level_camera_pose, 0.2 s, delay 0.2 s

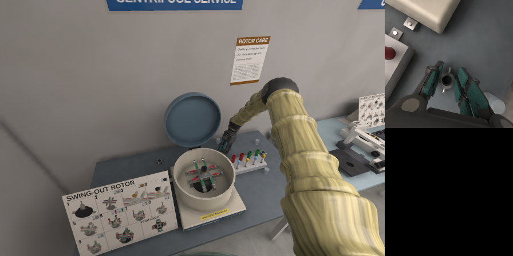R 229 824 792, -25 96 -14, -48 0 88, 35. Base. Camera 854, 0 62 79, 100 0 0
R557706448475596486452500588035 B500500500

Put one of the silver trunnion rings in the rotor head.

R558698446475596486452500588022
